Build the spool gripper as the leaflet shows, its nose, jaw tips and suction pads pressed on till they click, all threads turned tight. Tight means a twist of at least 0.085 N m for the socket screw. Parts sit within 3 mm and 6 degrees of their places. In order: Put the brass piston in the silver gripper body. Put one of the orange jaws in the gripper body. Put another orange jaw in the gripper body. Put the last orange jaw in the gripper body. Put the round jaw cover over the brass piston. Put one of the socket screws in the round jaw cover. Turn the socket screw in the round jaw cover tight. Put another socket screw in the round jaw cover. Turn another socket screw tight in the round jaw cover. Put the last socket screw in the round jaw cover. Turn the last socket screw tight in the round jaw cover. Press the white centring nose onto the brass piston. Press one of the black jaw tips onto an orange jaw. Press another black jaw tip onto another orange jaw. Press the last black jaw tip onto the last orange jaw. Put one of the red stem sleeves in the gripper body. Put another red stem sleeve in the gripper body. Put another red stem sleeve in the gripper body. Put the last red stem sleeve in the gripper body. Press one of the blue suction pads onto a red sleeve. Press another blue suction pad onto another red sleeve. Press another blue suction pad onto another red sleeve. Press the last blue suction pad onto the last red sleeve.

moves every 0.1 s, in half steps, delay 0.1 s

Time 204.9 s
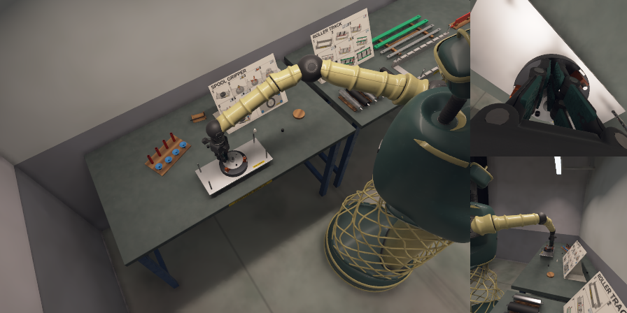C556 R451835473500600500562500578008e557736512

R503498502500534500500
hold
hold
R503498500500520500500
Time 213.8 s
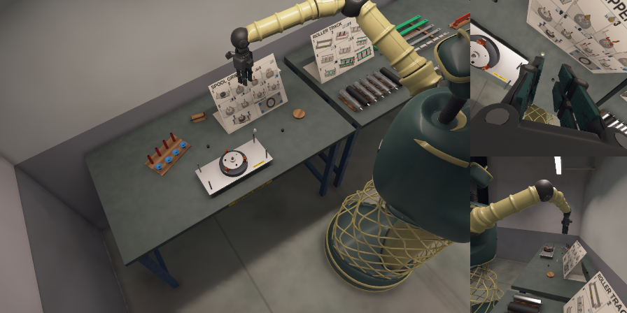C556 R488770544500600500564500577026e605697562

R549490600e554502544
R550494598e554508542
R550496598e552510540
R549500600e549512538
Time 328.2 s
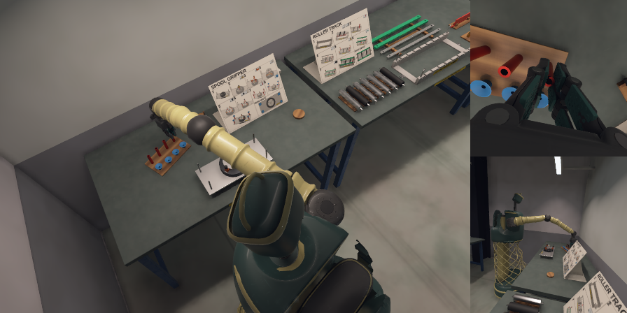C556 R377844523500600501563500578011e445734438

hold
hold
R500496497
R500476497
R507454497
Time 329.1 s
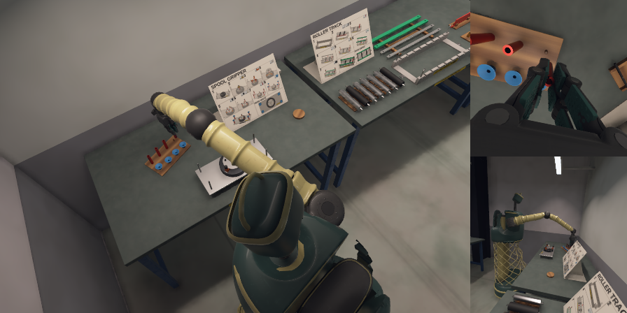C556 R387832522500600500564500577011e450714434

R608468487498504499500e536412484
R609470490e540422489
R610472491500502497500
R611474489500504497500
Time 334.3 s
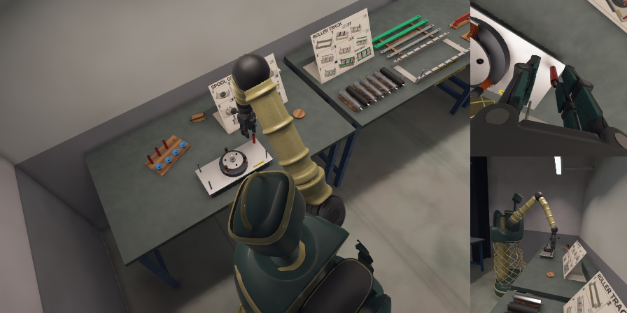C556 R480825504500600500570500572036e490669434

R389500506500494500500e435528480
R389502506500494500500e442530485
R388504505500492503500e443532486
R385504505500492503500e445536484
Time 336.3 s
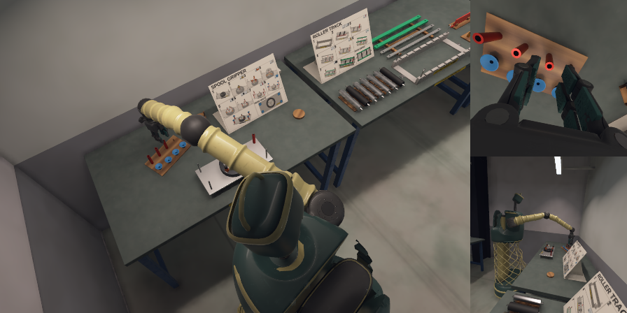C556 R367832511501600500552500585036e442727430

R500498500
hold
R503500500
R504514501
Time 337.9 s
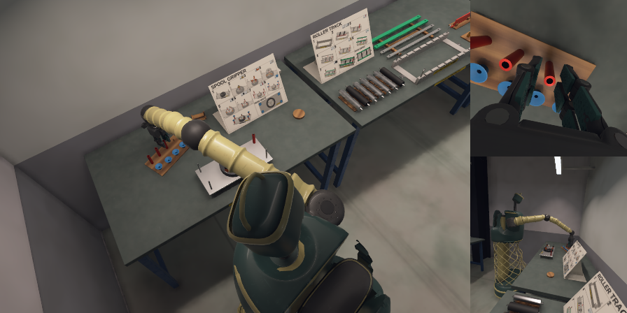C556 R368844511500600500552500585012e441733431

hold
hold
hold
R500498500
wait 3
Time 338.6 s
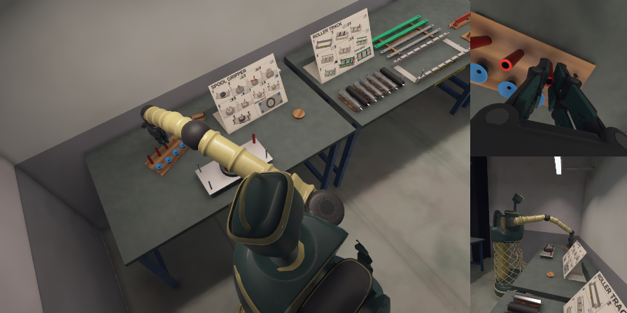C556 R368844511500600500552500585011e441733431

R500476500
R507454497
R535442493500502500500
R568450488500504500500
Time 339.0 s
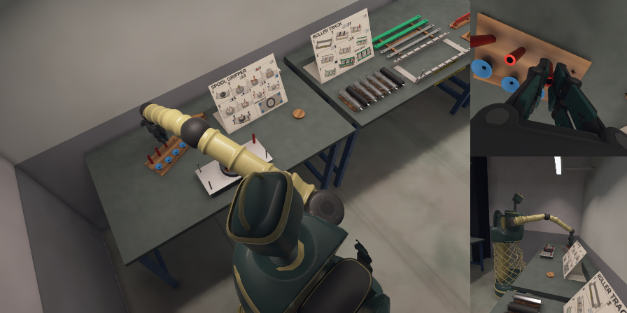C556 R369838510500600500552500585011e442729430

R589458483500506500500
R597466482498506499500
R600472481498506499500
R600476481500506497500
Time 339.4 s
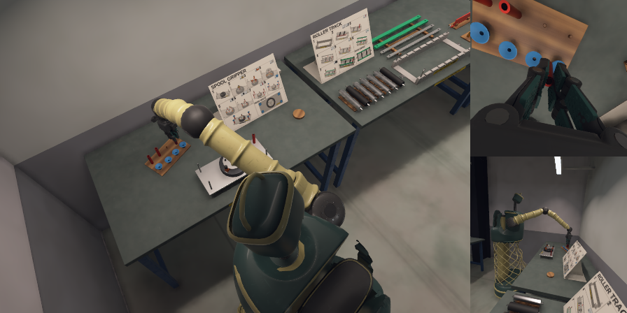C556 R391829506499600501556500583011e450703425

R602478482500506497500e533432482
R602478482498508499500e535436483
R603480481498508499500
R600480481498506499500
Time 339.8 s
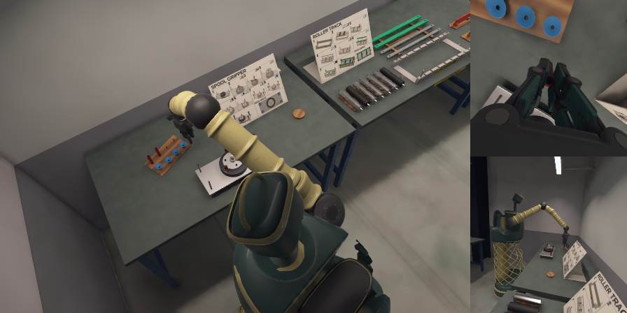C556 R413824502499600501560500580011e458688421

R602480482500506497500
R602482482500506497500
R600482481498508499500
R602482482498508499500
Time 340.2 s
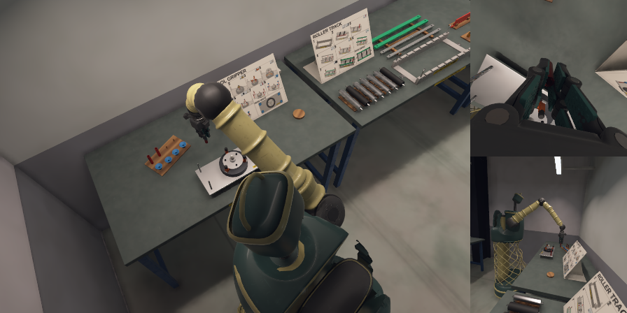C556 R434820498499600500564500577011e469676420

R603482481498506499500e546456494
R603484481498506499500
R600484481500506497500
R600484481501506498500
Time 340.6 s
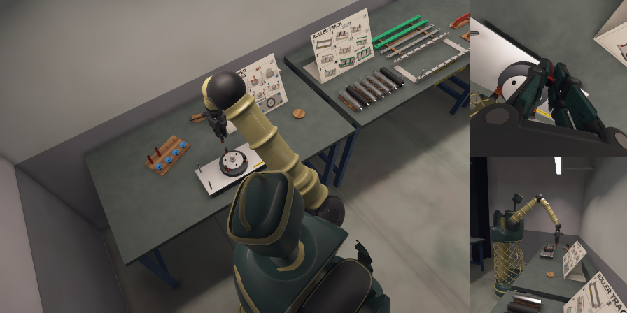C556 R456816493500600500567500574011e480666419

R602484482500506500500
R600484481498508499500
R600484481498508499500
R600484481500506497500e552470493
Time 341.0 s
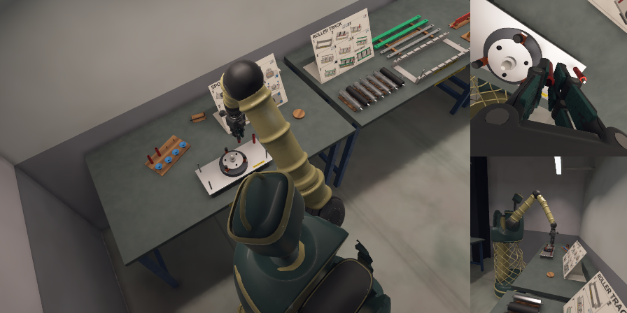C556 R478813489499600500571501570011e494657419

R597484482500506497500e547474492
R592486483501506498500e546476494
R571490487e538482495
R549494491e524490498
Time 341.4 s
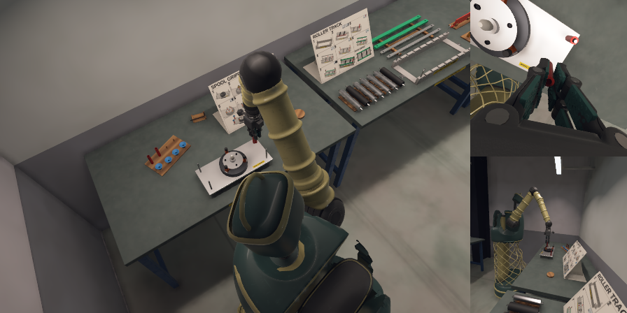C556 R496811486499600500574500568011e503653419

R524496495e510496497
hold
hold
R502500501
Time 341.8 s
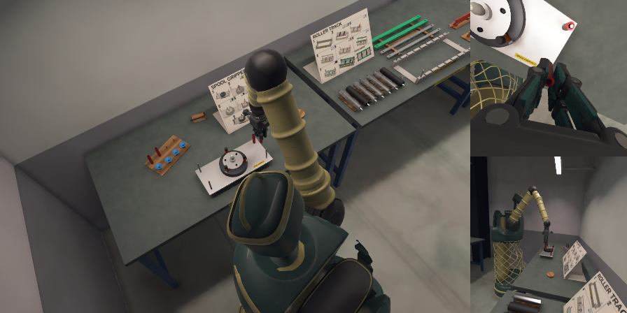C556 R501810485500600500574500568011e506651418

R503500500
R505500489
R512502477
R521504468
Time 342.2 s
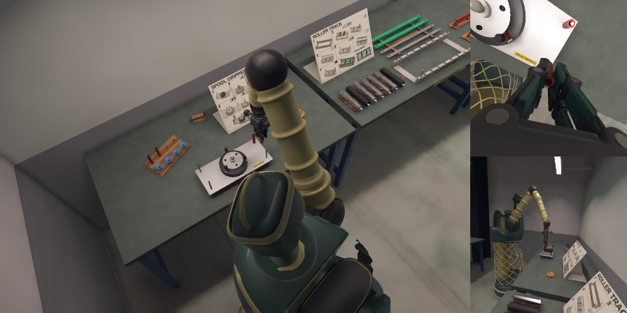C556 R502810484500600500574500568011e507651418

R523508468
R518516476
R511522485
R503526492
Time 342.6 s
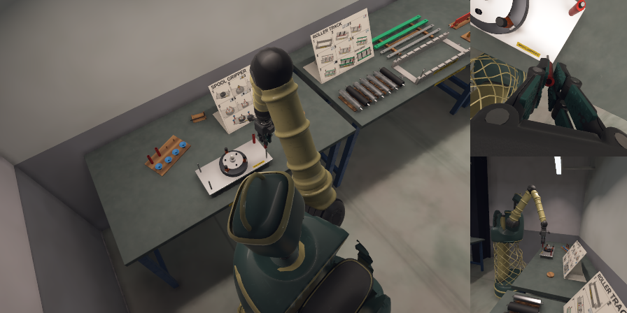C556 R506813478500600501574500568011e510650417

R500522497
R500512500
hold
hold
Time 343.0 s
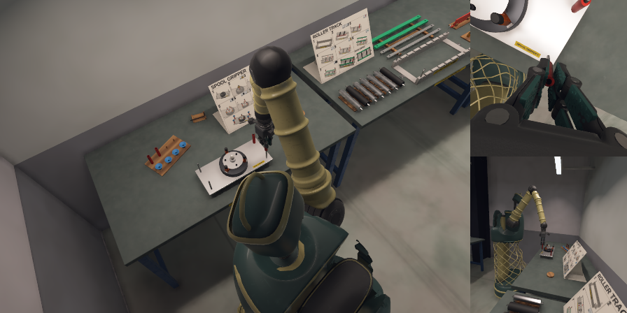C556 R506817477500600500574500568011e510652421

R500522500
R500546500
R499564502
R500566500
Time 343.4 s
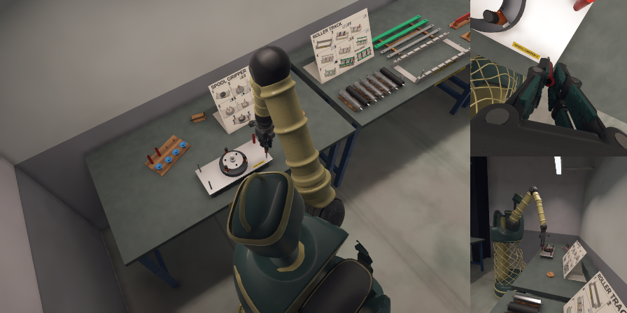C556 R506825477500600500574500568011e510657429

R498558499
R498544499500500500514
R498524499
R498508499
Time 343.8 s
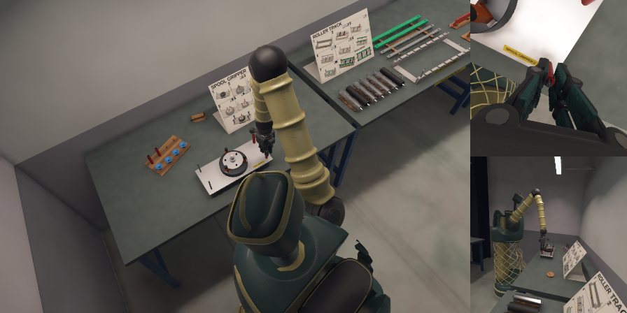C556 R506835477500600500574500568025e509663438

hold
R501498498
hold
hold
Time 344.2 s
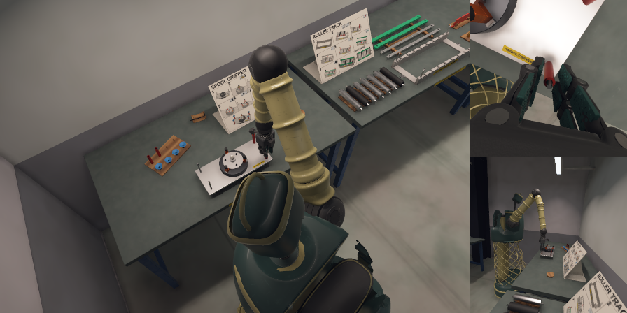C556 R506835477500600500574500568025e509663438

hold
R498490499
R498480499
R501468498
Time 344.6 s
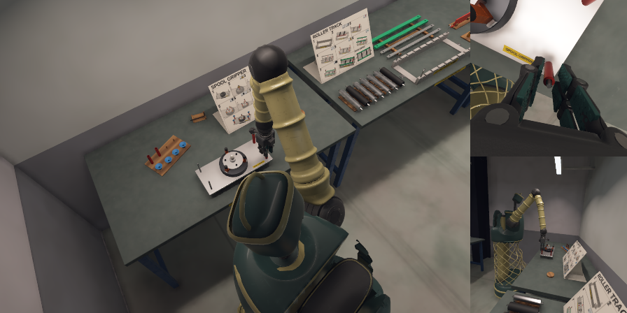C556 R506834477500600500574500568025e509663437

R496460499500500500511
R465452504e474476451
R433450508e448482442
R407458512e436494446
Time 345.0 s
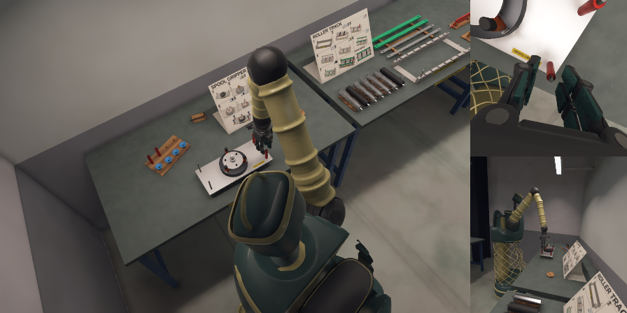C556 R499824478500600500574500568036e504657426

R399474513e433506459
R398486515e433514469
R395490515e436518473
R392492513e438522477
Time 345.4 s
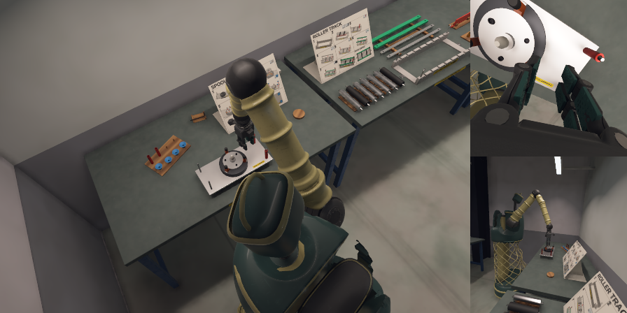C556 R477820482501600500574499568036e489659418

R392494513e441524479
R393498514e443528483
R395498515e445532484
R393500514e446534486
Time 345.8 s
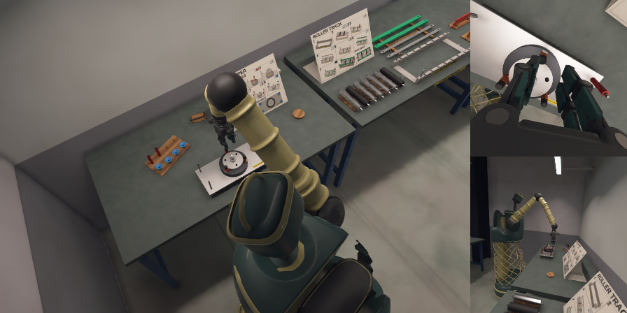C556 R454819485501600500574499568036e475666413

R393500514e447536488
R393502514e447540491
R393504514e450542494
R393506514
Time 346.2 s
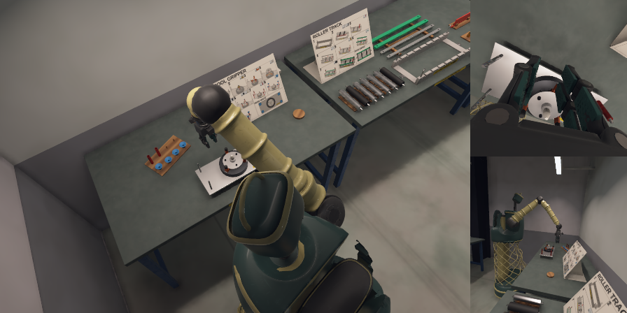C556 R430819488501600500574499567036e463675411

R395506515500498503500e471540516
R393506514e473542520
R395508515e475544524
R396510514e477548528
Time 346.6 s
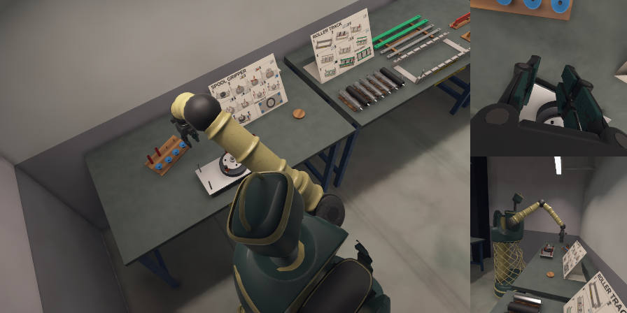C556 R407821491501600500573500568036e456684414

R395510515e471554523
R395512515e471560526
R396514514e474564533
R395518515
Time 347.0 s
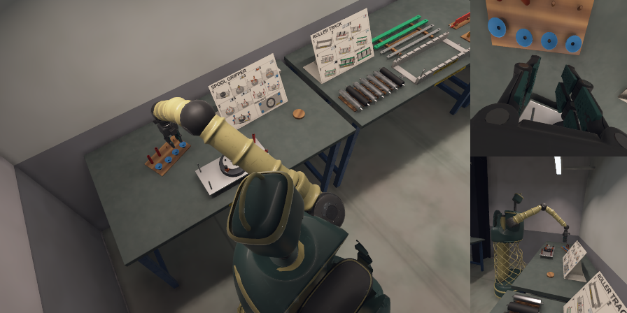C556 R385823495501600500573500568036e450698420

R396520514
R400524512
R409526513
R433530511
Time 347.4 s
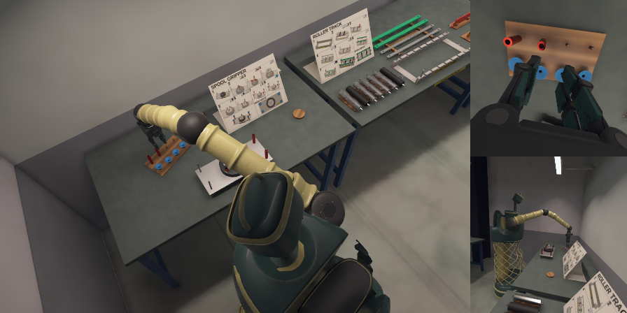C556 R365827497501600500573500568036e444712423

R458530507
R480518503
hold
hold
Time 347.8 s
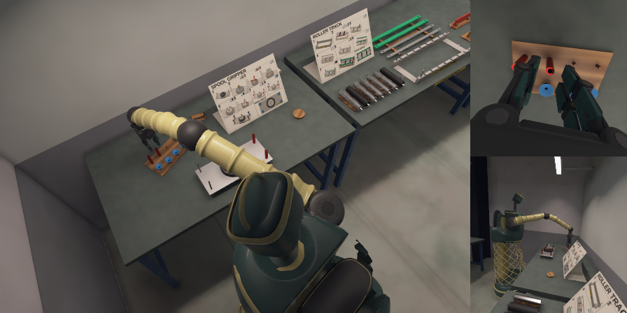C556 R357832499500600500573500568036e440726425

hold
R504516501
R506530499
R506540499
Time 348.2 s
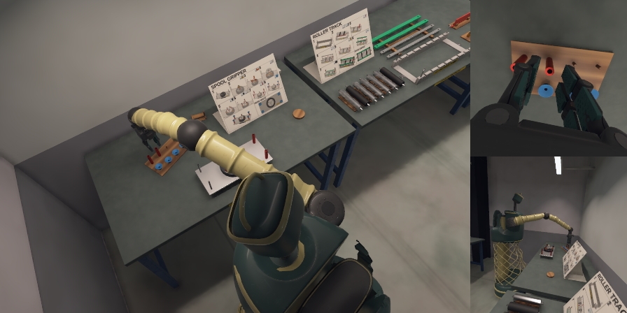C556 R358836499500600500573500568036e440727426

R504540501
R503536500
R500530500
R500518500
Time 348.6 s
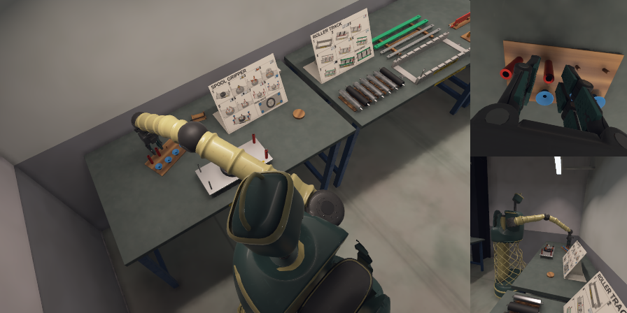C556 R359843499500600500573500568036e439731427

hold
hold
R501498498500500500464
hold
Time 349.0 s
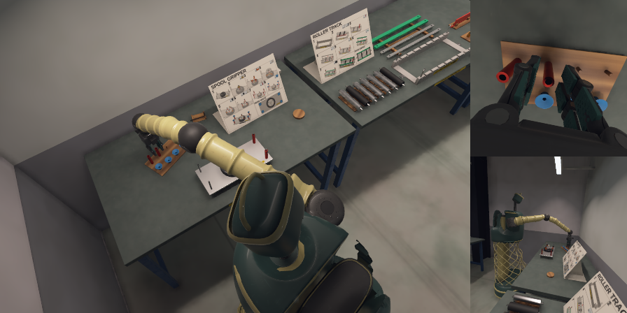C556 R359844499500600500573500568036e439732427

hold
hold
hold
hold
R500476500
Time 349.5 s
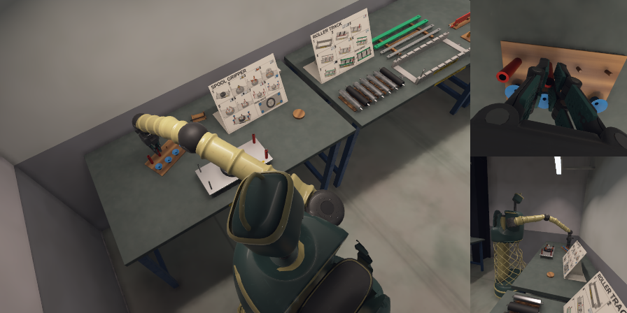C556 R359844499500600500573500568011e439732427

R505452496
R525436486
R550434472
R570440464e537384480
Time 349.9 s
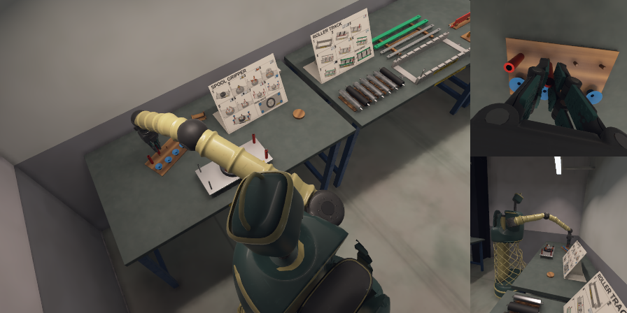C556 R362835497500600500573500568011e442717423

R581450460e545388483
R585456458
R583460457
R584462455
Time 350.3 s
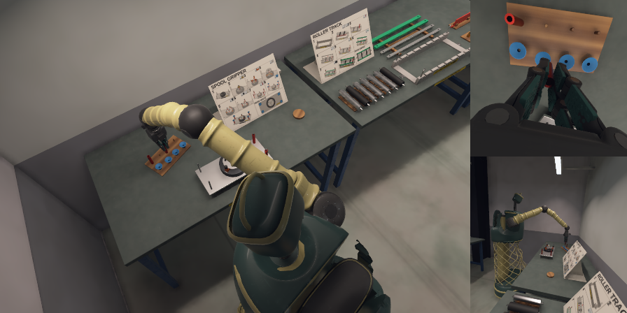C556 R379824488499600501573500568011e451694418

R587466455
R586468456
R588468457
R585470458
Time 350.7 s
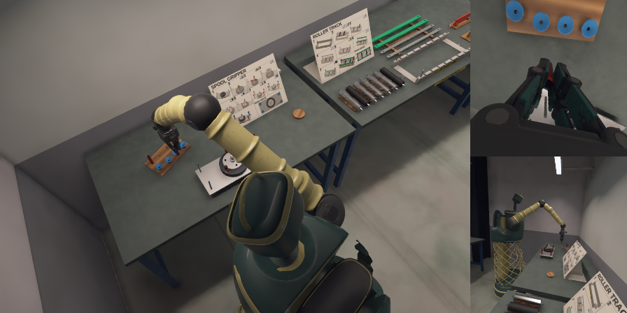C556 R398816478499600501573500568011e461677411

R577472459
R561478467
R544486477
R523494489
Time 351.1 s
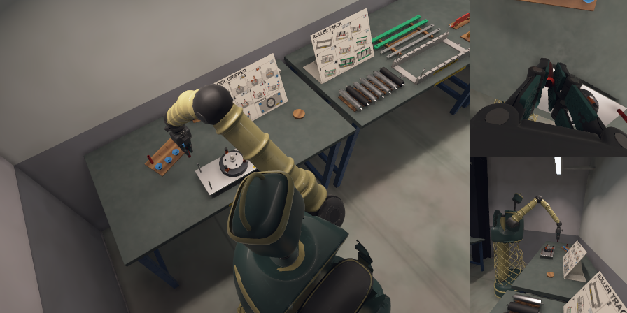C556 R413811470499600500573500568011e470667406

hold
hold
hold
R508500489
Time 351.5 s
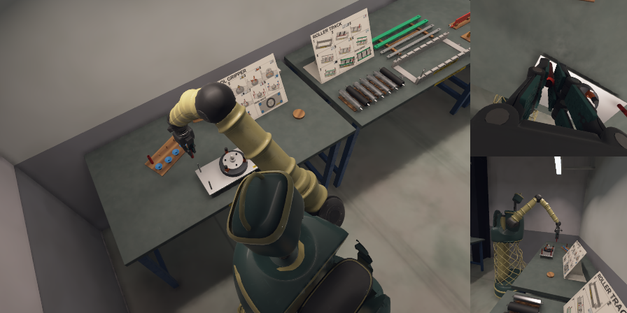C556 R414811470500600500573500568011e470666406

R517502480
R523504472
R523508468
R518516476
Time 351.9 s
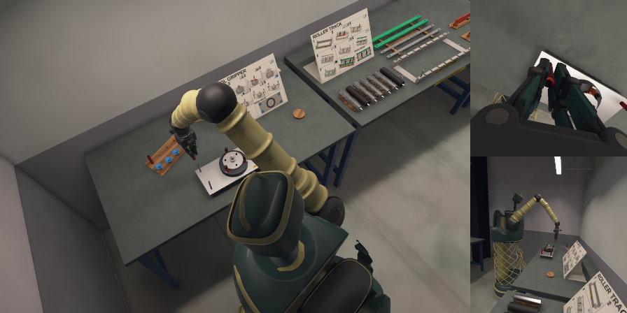C556 R418811465500600500573500568011e472664404

R511522485
R505524494
R501522498
R501512498
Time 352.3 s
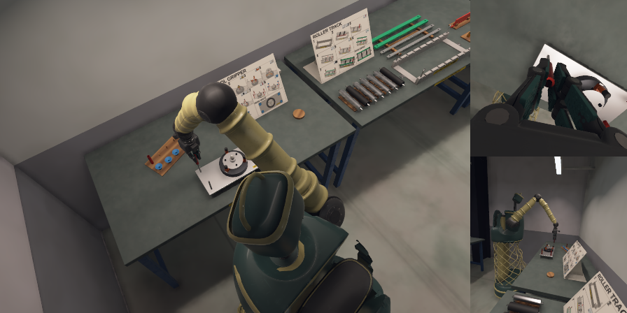C556 R420816462500600500573500568011e471665405

hold
R498500499
hold
R500500500
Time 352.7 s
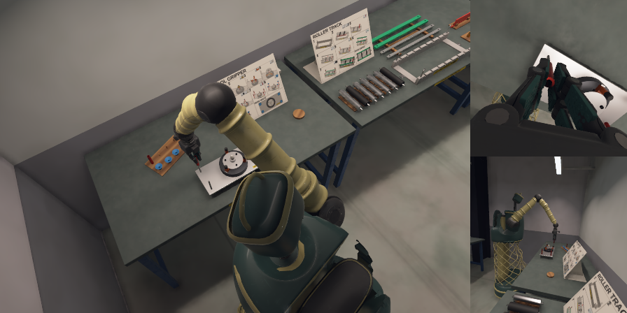C556 R420817462500600500573500568011e470665405

hold
R500510500
R500532500
R500554500
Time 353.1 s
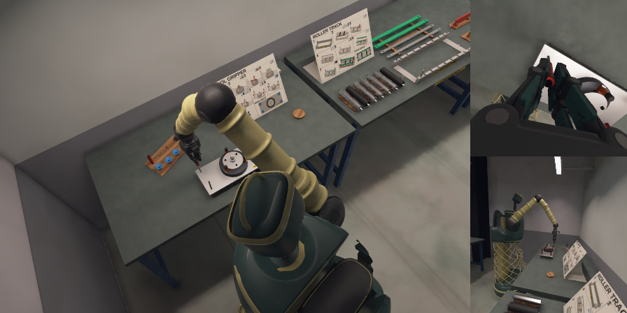C556 R420820462500600500573500568011e469667407

R498566499
R498564499
R500554500
R500536500502500501514
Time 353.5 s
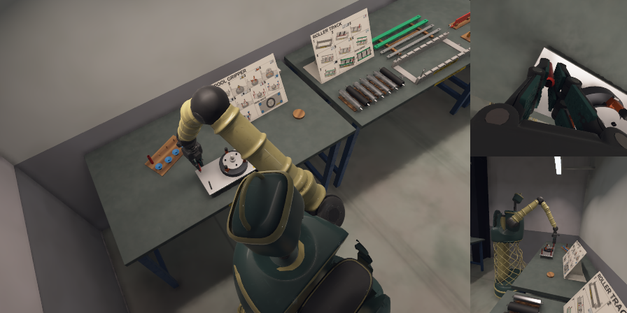C556 R420834462500600500573500568011e464675412

R500516500
R500502500500500500500
hold
hold
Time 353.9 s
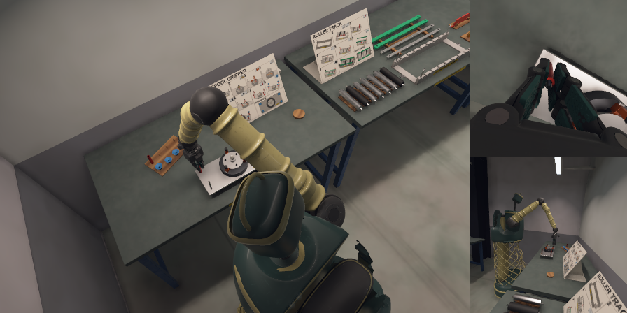C556 R420835462500600500573500568011e463676413

hold
hold
hold
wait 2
R498490499e498496489
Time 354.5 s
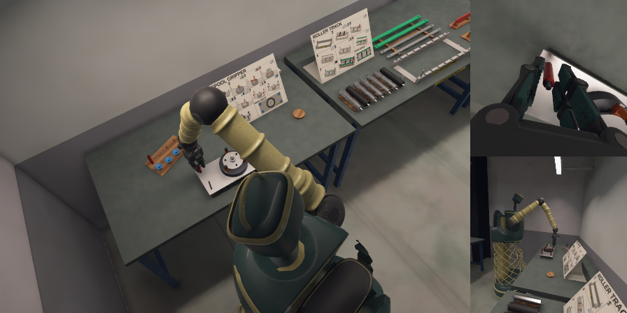C556 R420836462500600500573500568025e463676413

R498480499
R501468498
R497458500500500500511
R473450510500492500500
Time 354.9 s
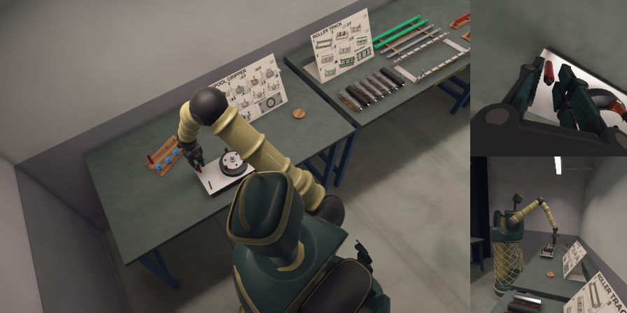C556 R420831462500600500573500568025e465673410

R445448517500486500500
R422466525500480500500
R407486529500478500500
R405502532500476500500
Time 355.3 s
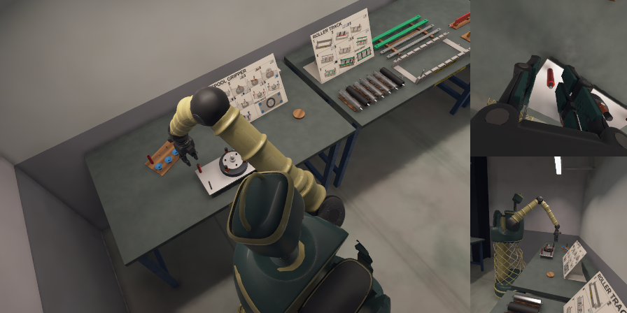C556 R407822466500600500565500576036e463675410

R405508532500476500500
R405510532500476500500
R404514530502478501500
R406518531502476501500
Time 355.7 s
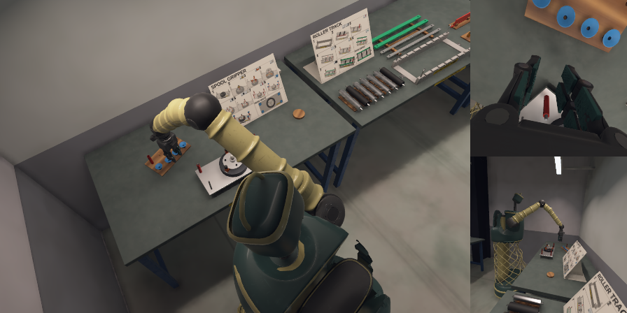C556 R389823473501600499552500585036e457684415

R406520531500476503500
R405522532500476503500
R408522532502478501500
R410522529502478501500
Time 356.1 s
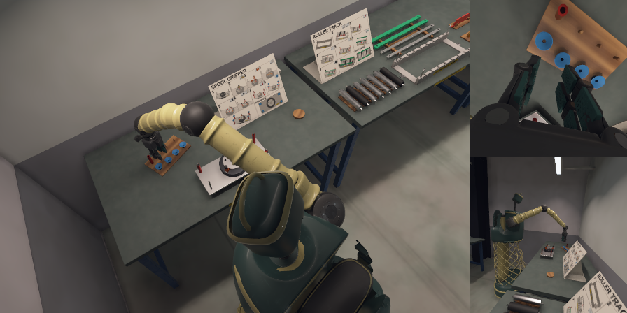C556 R366828481501600500534500594036e447706423

R417522526500480503500
R435520522500486503500
R455514514
R476506505
